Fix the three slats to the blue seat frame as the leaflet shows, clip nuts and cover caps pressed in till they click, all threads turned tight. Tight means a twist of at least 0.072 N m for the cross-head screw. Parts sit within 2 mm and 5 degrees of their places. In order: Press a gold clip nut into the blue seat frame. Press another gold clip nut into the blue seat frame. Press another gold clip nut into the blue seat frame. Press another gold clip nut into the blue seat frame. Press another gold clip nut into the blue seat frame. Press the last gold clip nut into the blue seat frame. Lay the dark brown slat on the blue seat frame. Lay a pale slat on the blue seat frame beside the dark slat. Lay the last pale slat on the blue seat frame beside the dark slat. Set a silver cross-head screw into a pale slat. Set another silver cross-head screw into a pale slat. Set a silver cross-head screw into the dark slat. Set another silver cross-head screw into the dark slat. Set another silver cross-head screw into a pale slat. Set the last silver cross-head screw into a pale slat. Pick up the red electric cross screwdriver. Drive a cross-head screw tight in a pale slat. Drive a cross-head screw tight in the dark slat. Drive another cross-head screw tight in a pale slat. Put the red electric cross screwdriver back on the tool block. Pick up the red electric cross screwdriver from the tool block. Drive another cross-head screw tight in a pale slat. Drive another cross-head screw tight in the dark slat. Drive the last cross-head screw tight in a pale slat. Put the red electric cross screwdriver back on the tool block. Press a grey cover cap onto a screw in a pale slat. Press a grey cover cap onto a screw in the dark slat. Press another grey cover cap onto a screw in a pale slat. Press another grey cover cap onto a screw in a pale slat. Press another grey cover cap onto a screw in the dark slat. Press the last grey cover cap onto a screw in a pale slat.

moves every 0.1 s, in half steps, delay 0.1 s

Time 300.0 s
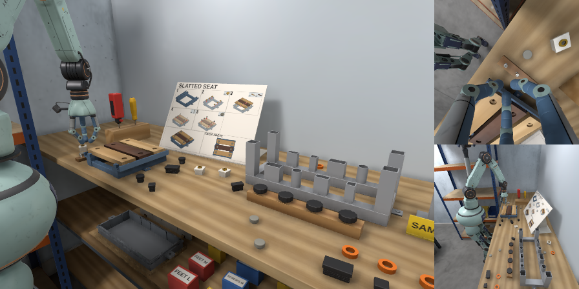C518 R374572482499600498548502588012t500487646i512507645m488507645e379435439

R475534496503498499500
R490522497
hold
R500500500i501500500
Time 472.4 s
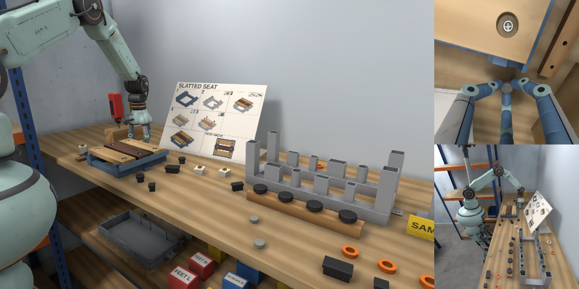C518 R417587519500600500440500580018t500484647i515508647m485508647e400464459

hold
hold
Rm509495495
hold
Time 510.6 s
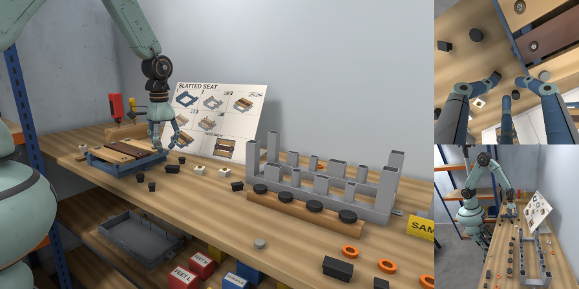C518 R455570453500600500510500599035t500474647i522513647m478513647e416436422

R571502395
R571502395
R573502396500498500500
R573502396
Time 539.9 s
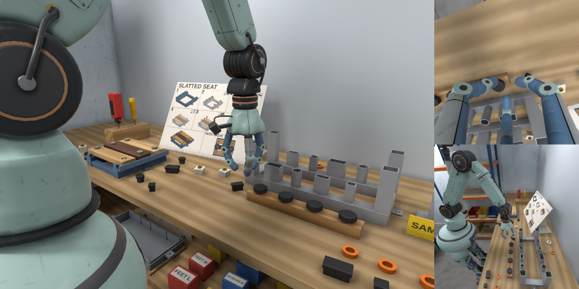C518 R517567400502600500490501600036t500474647i522513647m478513647e480432367

B500491500
B500494500
hold
hold
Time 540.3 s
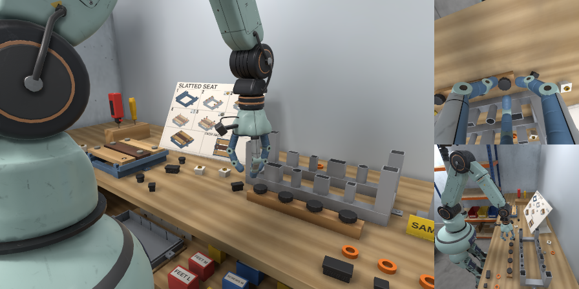C518 R519567399502600500490501600036t500474647i522513647m478513647e483432365

hold
R512492506
R532484512500498500500
R564486524500494500500
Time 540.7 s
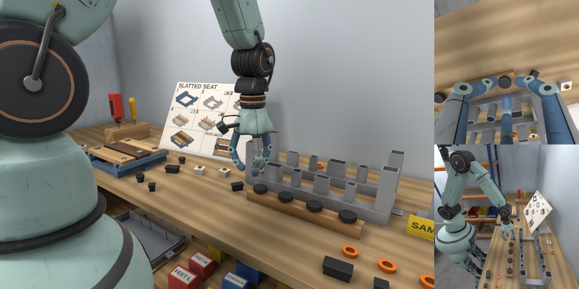C518 R521566400502600500490501599036t500474647i522513647m478513647e483432365

R592492535501492498500
R611496547499492497500
R613496555499490497500
R610498567501490498500
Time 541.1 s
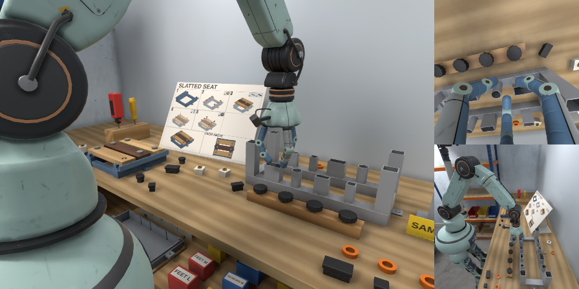C518 R545564409503600499483501599036t500474647i522513647m478513647e494442369

R601498580501490498500
R589498594500490496500
R575498605500490496500
R565502607502490496500
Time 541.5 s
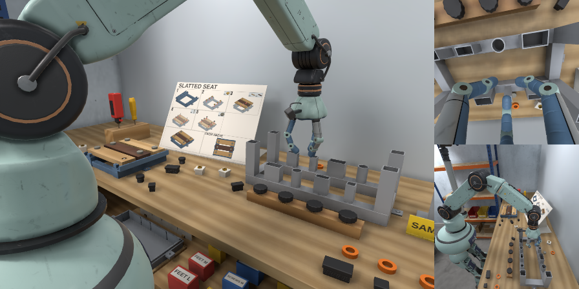C518 R563563426504600499477502597036t500474647i522513647m478513647e502455376

R555504595501490498500
R538510566501494498500
R522514540502496496500
R511510519
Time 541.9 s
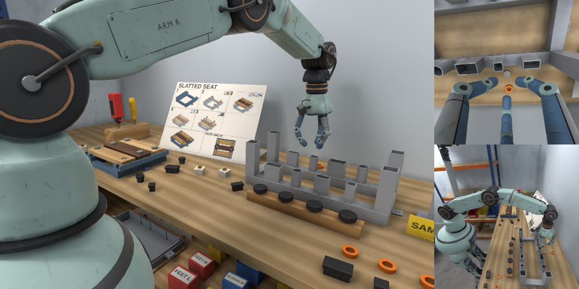C518 R573565443505600499471502596036t500474647i522513647m478513647e508478386

hold
hold
hold
R501520503
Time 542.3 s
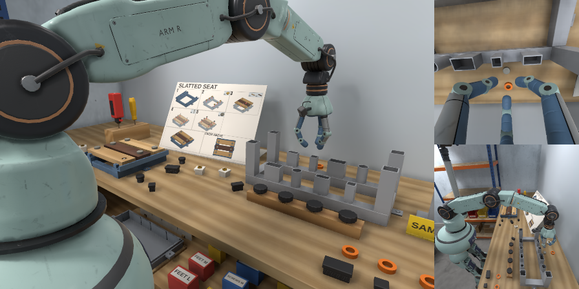C518 R574566444506600500470502595036t500474647i522513647m478513647e509482387

R503542504
R505560503
R507568504
R506570501
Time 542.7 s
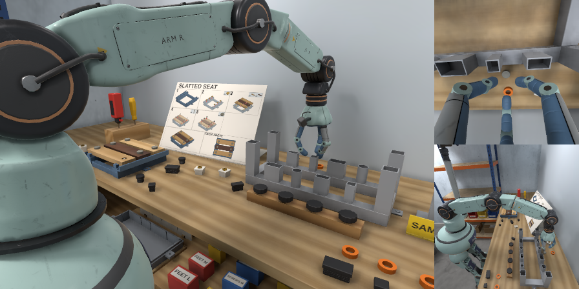C518 R575575445506600500470502596036t500474647i522513647m478513647e510487388

R504562502
R504546502
R502530501
hold
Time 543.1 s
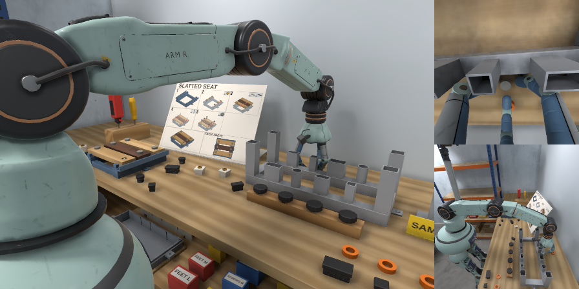C518 R576587445506600500470502596036t500474647i522513647m478513647e511498389

hold
R500502500
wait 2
R500498500i501500500
Rt500506500i495497500m506496500
Rt500513500i490494500m511493500
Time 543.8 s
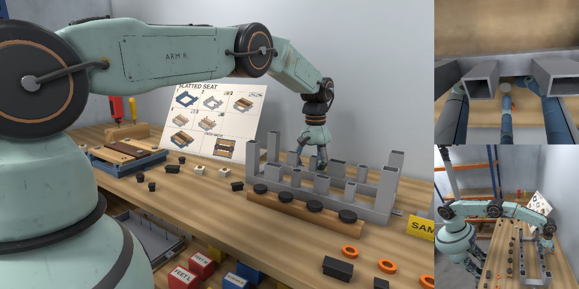C518 R576588445506600500470502596036t500474647i522513647m478513647e511499389

Ri490494500
Rt500504498i495497498m505497497
Rt500506497i491495496m509495495
Rt500508495i488493493m512494493
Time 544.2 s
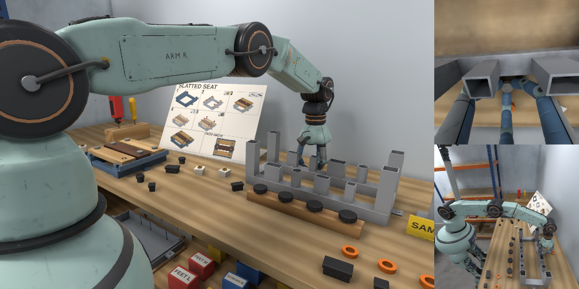C518 R576587445506600500470502596018t500484647i515509647m486508647e511498389

Ri489494494m511494495
hold
hold
R500486500
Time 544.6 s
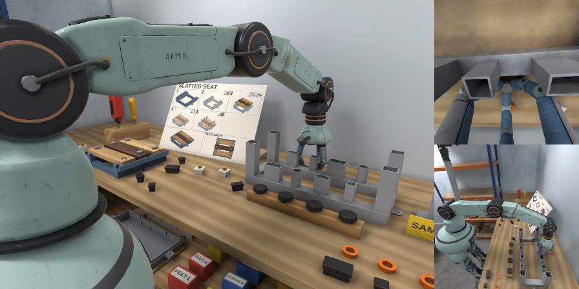C518 R576587445506600500470502596016t500485646i514508646m486507646e511498389

R500468500
R497438501
R496412503
R493388501
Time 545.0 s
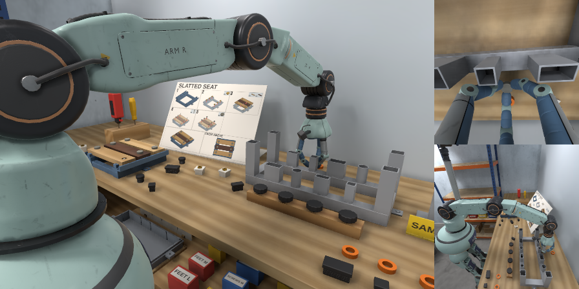C518 R576578445506600500470502596016t500485646i514508646m486507646e510490388

R487380500
R470392501499500502500
R451414500
R424444500
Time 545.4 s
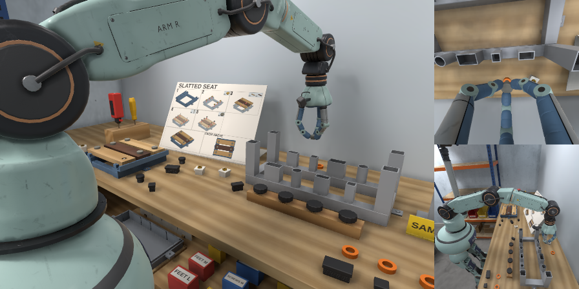C518 R572556445506600500471502596016t500485646i514508646m486507646e507477387

R399466500
R380482502
R372492500
R370500499
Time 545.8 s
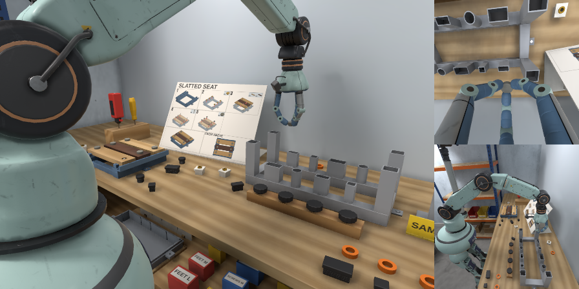C518 R552548446506600500470502596016t500485646i514508646m486507646e494456384

R370502499
R369500501
R369500501
R369500501
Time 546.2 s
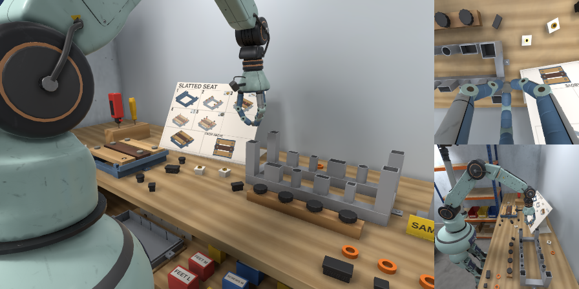C518 R520548446506600500470502596016t500485646i514508646m486507646e476440381

R370500499
R368500500
R369500501
R369500501
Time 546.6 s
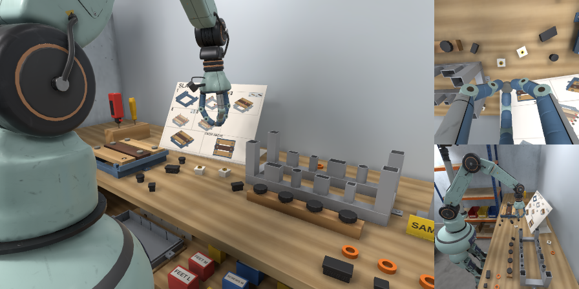C518 R492548446506600500470502596016t500485646i514508646m486507646e464434379

R369500501
R371500502
R369500501
R369506501
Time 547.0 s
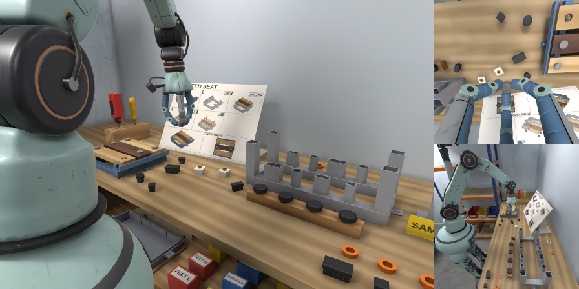C518 R463548447506600500470502596016t500485646i514508646m486507646e452431379

R374514501
R387530501
R403548500500500500500
R416570502t500507497i489493494m510495495
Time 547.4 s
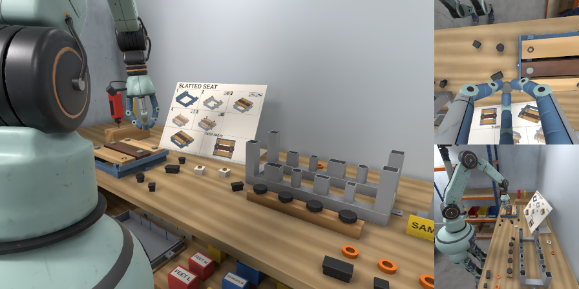C518 R440551447506600500470502596016t500485646i514508646m486507646e444432381

R429580502
R450572502
R471552499
R487526498
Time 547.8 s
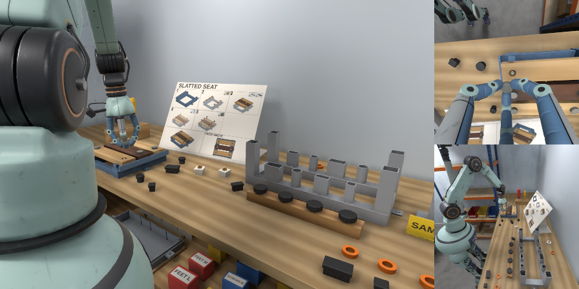C518 R425566448506600499471502596016t500484646i514508646m486507646e436440390

hold
R500502500
hold
hold
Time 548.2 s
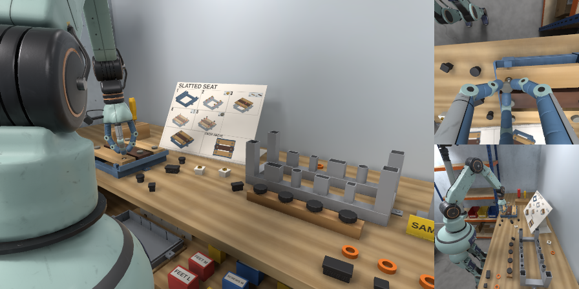C518 R423570447506600500470502596016t500484646i514508646m486507646e435442392

R498512504
R497522505
R500522504
R501514503
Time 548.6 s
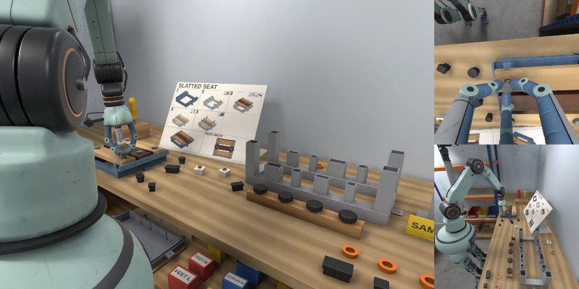C518 R423573448506600499470502595016t500484646i514508646m486507646e434444394

R500508500
Rt500505498i492495496m507496497
Rt500502499i497498499m502499499
Rt500499500i501501500m499501500
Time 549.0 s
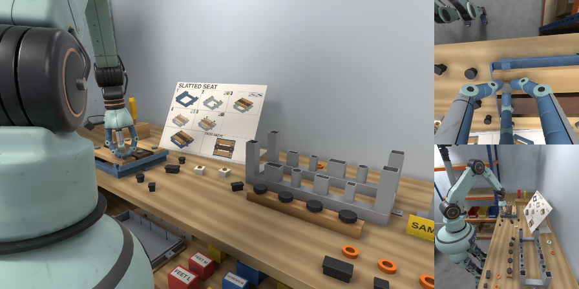C518 R423574448505600500470502596016t500484646i514508646m486507646e434445394

Rt500497500i503502500m497502500
Rt500496500i504503500m496503500
Rm497502500
R500500500i504502501
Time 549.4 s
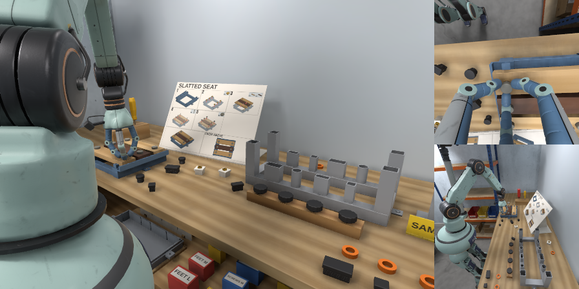C518 R423574448505600500470502596022t500480646i516509645m483509646e434445394

Ri504502501
Ri504502501
hold
R500498500i503502501
R500496500
R500492500t500504500i497499501m505498500
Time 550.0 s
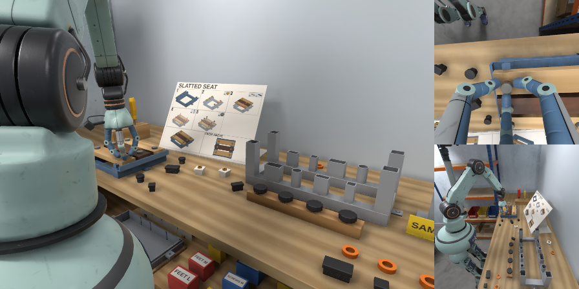C518 R423574448505600500470502596027t500479646i520511646m482510646e434445394

R500486500501500503500i490495500m508496500
R498480499501500507500t500504500m504498500
R500484500501500507500t500504500i495497499m504498500
R500494500499500506500t500504500i496498500m503498500
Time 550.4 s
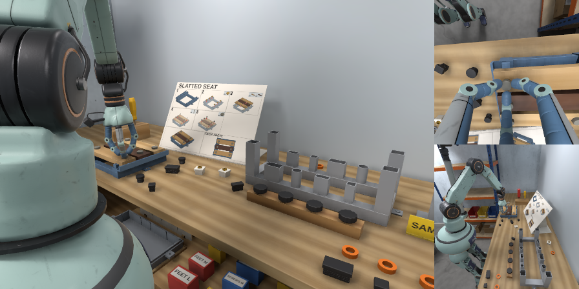C518 R423571448502600500470500596015t500483646i512507647m487507646e436442392

Rt500504500
R499500502499500502500t500502499i496498498m503498498
R500500500t500505498i492495496m507496496
R500502500t500501500i498498499m502499499
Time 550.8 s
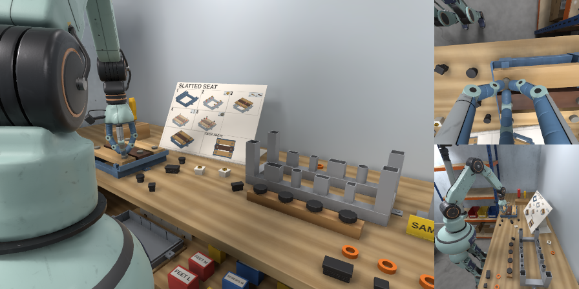C518 R423570448500600500470500596008t500487646i510506646m490506646e436442392

Rt500503499i496497498m505498498
R500504500t500505497i493496496m507496496
R500506500t500499501i503502502m497502502
R500510500
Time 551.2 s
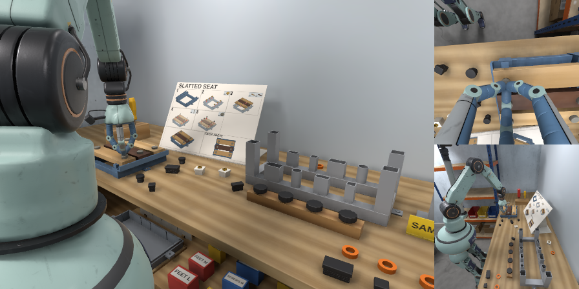C518 R423571448500600500470500596000t500491645i506503644m494503644e436443393

R500512500
R500518500i502502501
R500524500
R499528497i503503502m496504503
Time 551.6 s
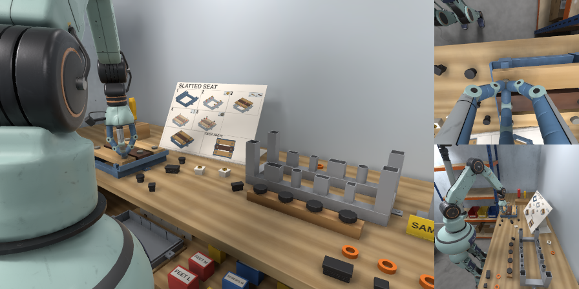C518 R423572449500600500470500596003t500488646i508503645m492503644e436443393

R499528497i503504503m496504504
Rt500502499i500501501m499502502
Rt500505497i496499498m503499499
R501528498t500508496i492496496m507497497
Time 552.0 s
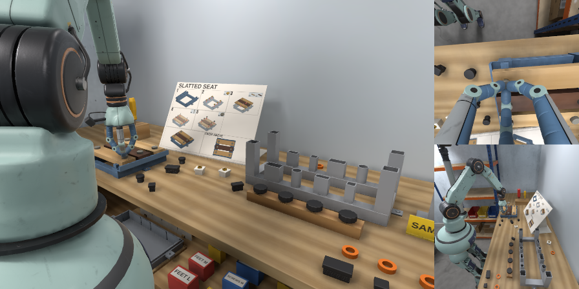C518 R422572449500600501470499596003t500489646i508504644m492503644e436443393

hold
R502528501
R502532501
R502534501
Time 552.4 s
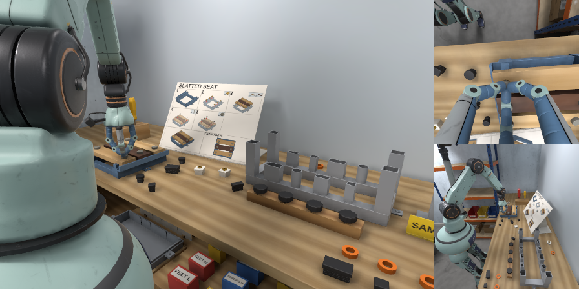C518 R422572448500600500470500595000t500490645i508505643m495502643e436444394

R502536501
hold
hold
R501516503t500506498i494495498m503499499
R502498501t500505499i494496499
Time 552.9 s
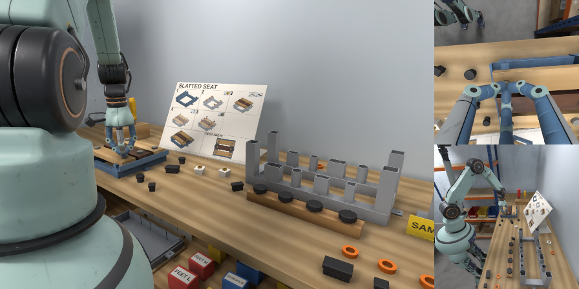C518 R422572448500600500470500595000t500490645i507505643m495502643e436444394

R502490501t500503499i497497499m500501500
R500488500t500495500i505502501m494504502
R500490500t500483501i516509502m483510503
Rt500483502i516509503m484510503
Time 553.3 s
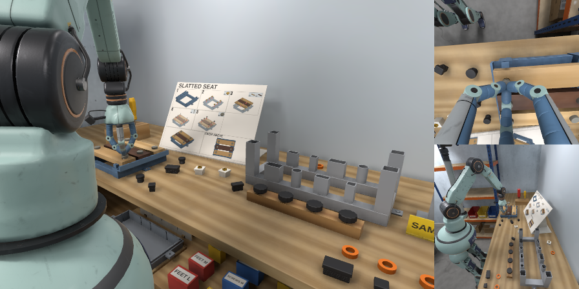C518 R423570448500600500470500596011t500485645i511506645m489506645e436442392

Ri512507502
hold
hold
R498502499
R498506499
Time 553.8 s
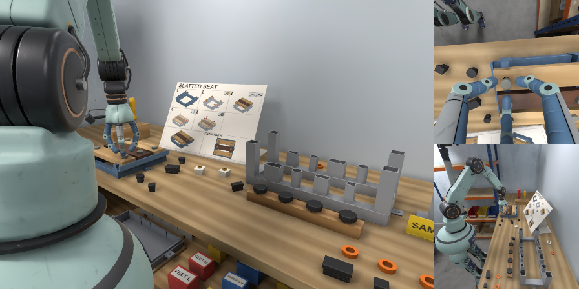C518 R423570448500600500470500596037t500473647i523513647m477513647e436442392

R500512500
R500516500
R500518500
R500514500
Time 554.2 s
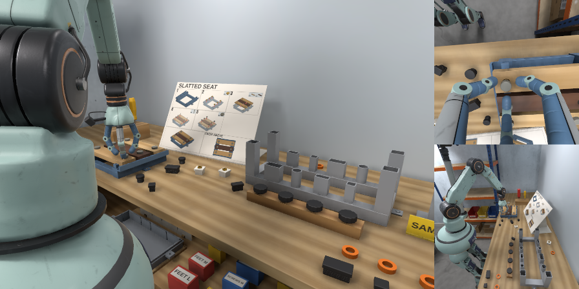C518 R423572448500600500470500596037t500473647i523513647m477513647e436443393

R500508500
R500504500
hold
Rt500513500i490494500m511494500
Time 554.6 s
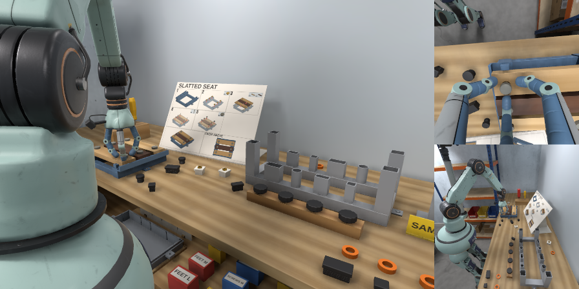C518 R422574448500600500470500596037t500474647i523513647m477513647e436445394

hold
Rt500509500i489494500m503498500
Rt500505500i495497500m499500498
Rt500503498i498499498m508495496
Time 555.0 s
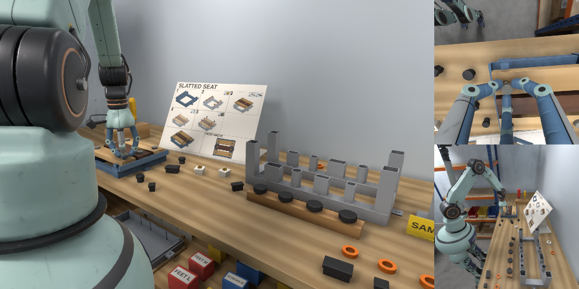C518 R423574449500600500470500596021t500485647i514508647m480512649e436444394

Rt500506497i495497496m513492495
hold
hold
hold
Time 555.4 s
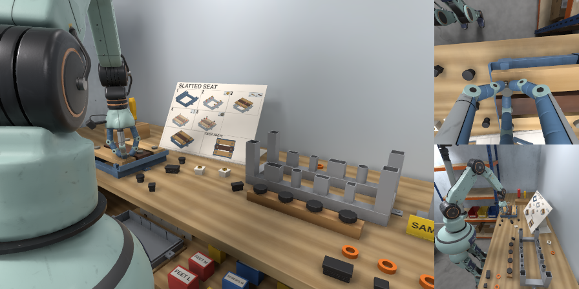C518 R423574449500600500470500596016t500488645i511506645m480512648e436445394

Ri497499499
hold
hold
R499500497t500505498i494497497m516491493
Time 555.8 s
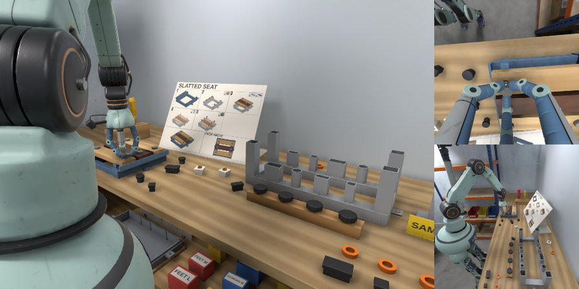C518 R423574449500600500470500596016t500488645i511506645m480512648e436445394

R499498497t500506497i493497496m517490492
R499496497
R498494499
Ri494498498
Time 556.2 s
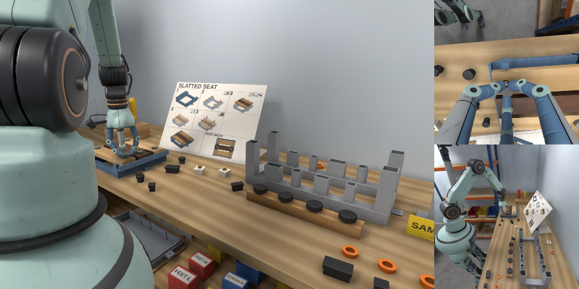C518 R423574449500600500470500596015t500489645i510505644m480512648e436444394

Rt500504498i495500498m514491493
R500500500t500503498i496501499m512492494
Rt500503499
Rm511492495
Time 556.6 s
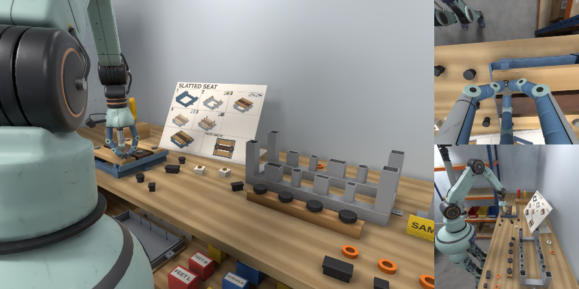C518 R423573449500600500470500596015t500488645i511505645m481511648e436444394

hold
hold
R497500496
R496500494
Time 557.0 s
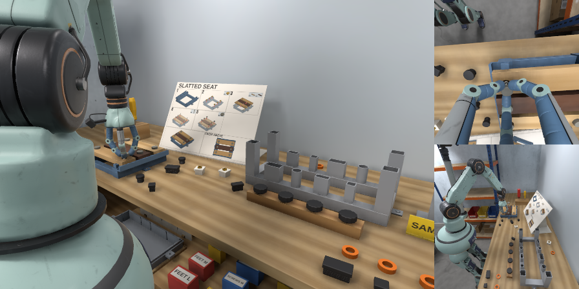C518 R423573448500600500470500596015t500488646i511505645m481511648e436444394

R495500493
R495500493
R498502495
R499504497
